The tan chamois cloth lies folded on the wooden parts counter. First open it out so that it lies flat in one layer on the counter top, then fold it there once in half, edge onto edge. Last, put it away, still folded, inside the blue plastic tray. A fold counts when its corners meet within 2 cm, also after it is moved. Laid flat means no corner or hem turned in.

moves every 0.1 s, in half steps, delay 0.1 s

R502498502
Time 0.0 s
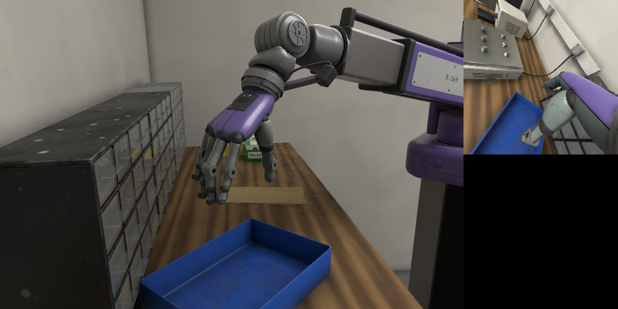C516 R505547372500600500433500426093t515490622i521603619m504605623r487605619l472601598e542502407

R498502516500508500500t500504500i500497501m500496500r500496500l500498501
R498508538500522500500t500507500i500494502m500493500r500493500l500495503
R495514558500536500500t500510500i500491503m500490500r500490500l500493504
R495514567500540500500t500511500i500490503m500489500r500489500l500494503
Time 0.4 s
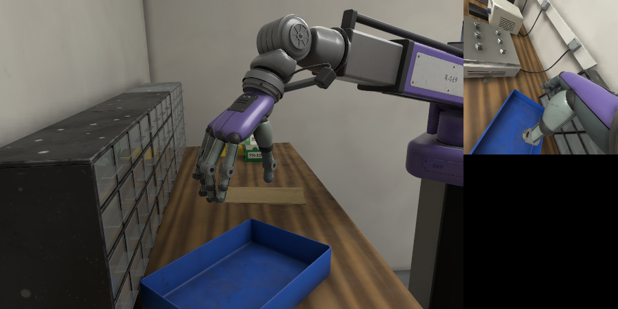C516 R505548376500600500426500432090t515495622i521600620m504600623r488600620l472598600e543502409

R495514567500542500500t500505500i500498500m500499500r500495500
R495514567500540500500t501517500i500492501m500495500r500495500l501496502
R495516569500542500500t500501500i500498500m500498500r500499500l501498501
R493516568502542500500t500501500i500499500m500499500r500498500l500497501
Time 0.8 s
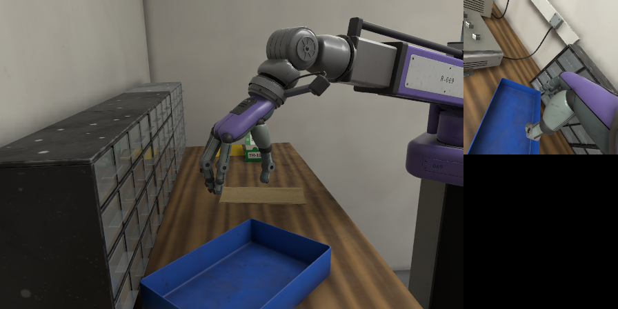C516 R504551387500600499412500452075t515504622i521593622m504595623r488593620l472593603e548505416

R495516567502540500500t500512499i500492501m500494500
R495516567502540500500t500498500i500499501m500498500
R495516567500540500500
R495516567500542500500l501499500
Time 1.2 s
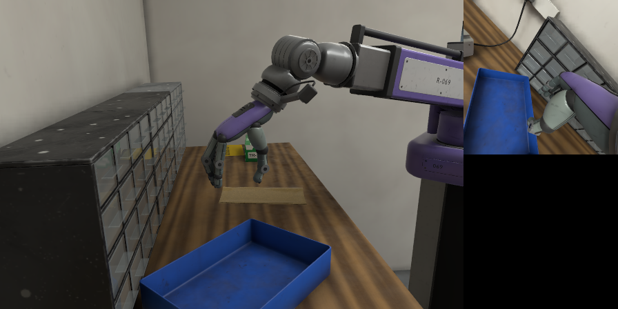C516 R503554401500600499402500481061t515512622i521587623m504589623r488591620l472590604e551508421

R497516567500542500500i500502500
R497514567502540500500
R497514567502540500500l500499501
R497514567502542500500
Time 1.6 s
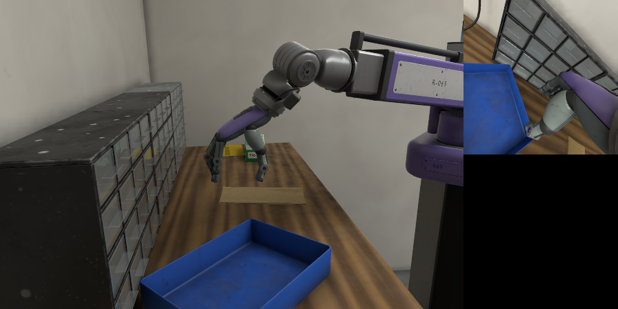C516 R502558414500600499400500509070t515505622i521590623m504590623r488591620l473589604e553511426

R499516567500542500500
R501514568500542500500l500502499
R503514568502540498500
R503512568502540498500
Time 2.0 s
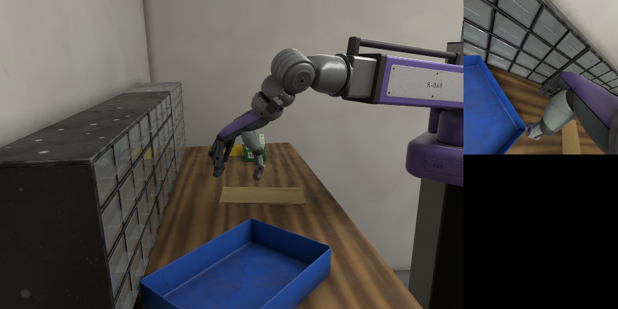C516 R502561427500600499407500536070t515505622i521590623m504590623r488591620l472590604e553514430

R504512566502540500500
R506512567500542500500
R508512567500542500500
R510512568500542498500
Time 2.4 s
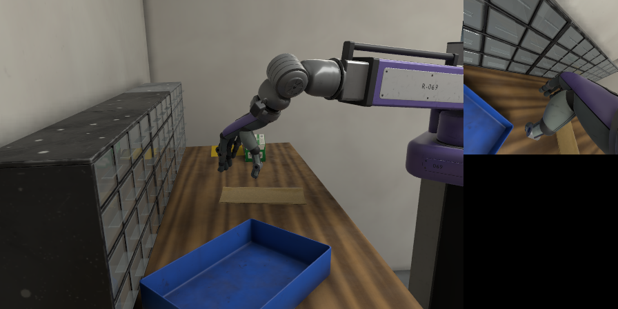C516 R503563440500600499420501560070t515505622i521590623m504590623r488591620l472591604e551516435

R510512566502540498500
R510510566502540500500
R512510566502540500500
R514510567500540500500
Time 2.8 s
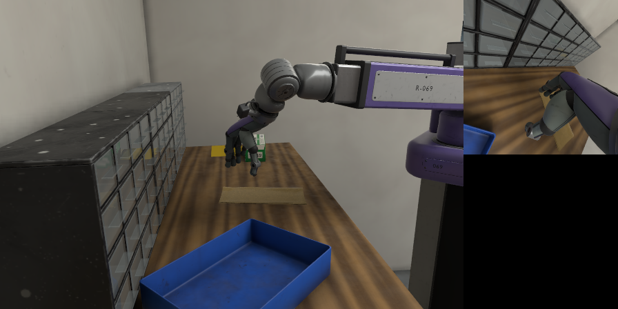C516 R505565452500600499437501578070t515505622i521590623m504590623r488591620l472591604e549518440

R514510567500542498500
R516508567500542498500
R516508567502542498500
R518508566502540500500
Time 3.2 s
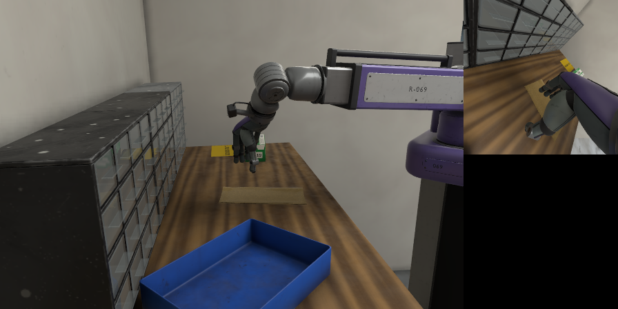C516 R508568466500600499464501593070t515505622i521590623m504590623r488591620l472591604e546519447

R516510565500540500500
R516510565500540500500
R518510566500542500500
R519510564500540498500
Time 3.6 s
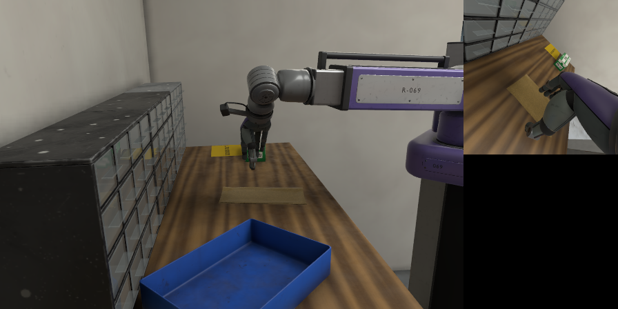C516 R511570477499600499487501599070t515505622i521590623m504590623r488591620l472591604e543521455

R521516570500534498500
R523522583502522498500
R526532584502512500500
R525542571
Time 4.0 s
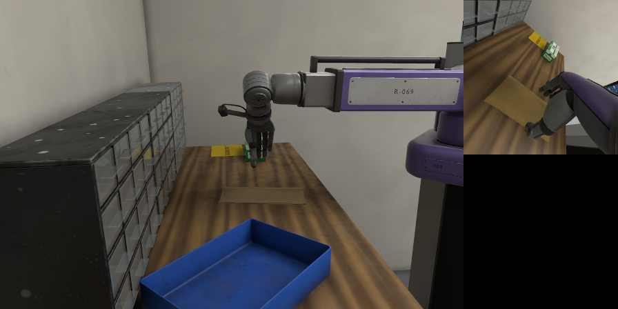C516 R515573493500600499511501599070t515505622i521590623m504590623r488591620l472591604e541523465

R521548546
R516548522
R509536506
R504518501
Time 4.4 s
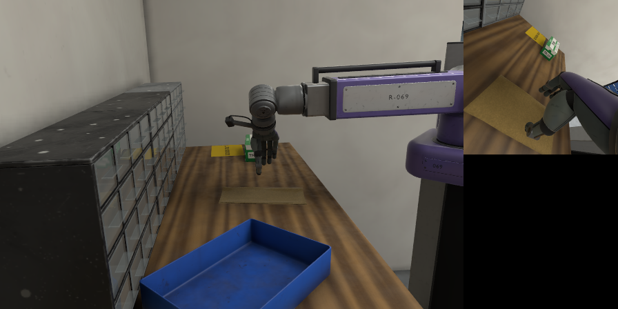C516 R519583502500600499512501599070t515505622i521590623m504590623r488591620l472591604e544531473

hold
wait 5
R500498498
hold
hold
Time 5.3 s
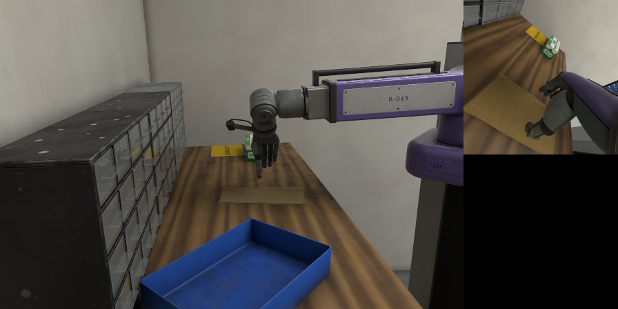C516 R519584501500600500512501599070t515505622i521590623m504590623r488591620l472591604e545532473

hold
R502520500
R503544503
R505560503500498500500
R505562503
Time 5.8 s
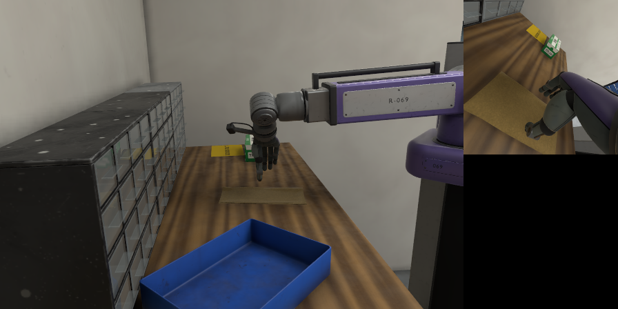C516 R519588502500600500512500599070t515505622i521590623m504590623r488591620l472591604e545535473

R506552501
R504538501
R502520500
hold
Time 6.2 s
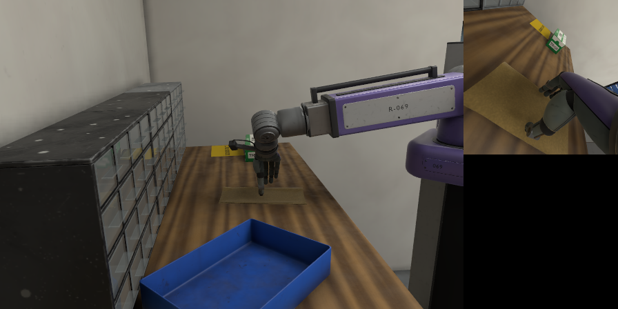C516 R520598502500600500511500599070t515505622i521590623m504590623r488591620l472591604e546544473

hold
hold
R500500500
R500502500500500498500
R500504500
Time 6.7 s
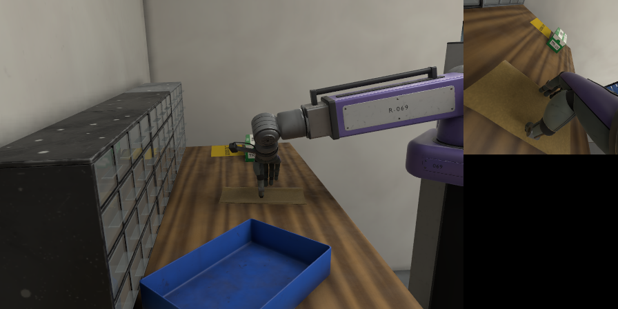C516 R520599502500600500511501599070t515505622i521590623m504590623r488591620l472591604e546545473

R500504500
R502504500
R502504500
R500504500
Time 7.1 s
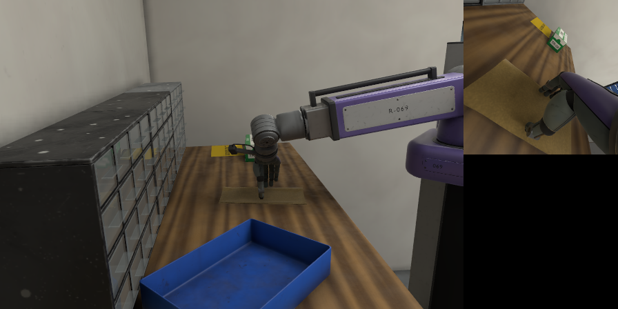C516 R520600502501600500511500599070t515505622i521590623m504590623r488591620l472591604e545546473

R500504498
R500504498
hold
R500504500
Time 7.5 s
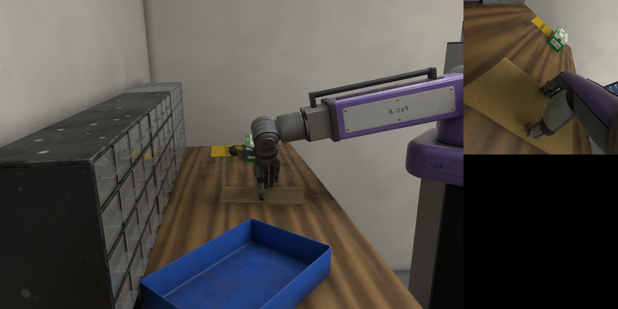C516 R520601502501600500511500599070t515505622i521590623m504590623r488591620l472591604e545546473

R500504500
R500504500
R500504500
R502504500
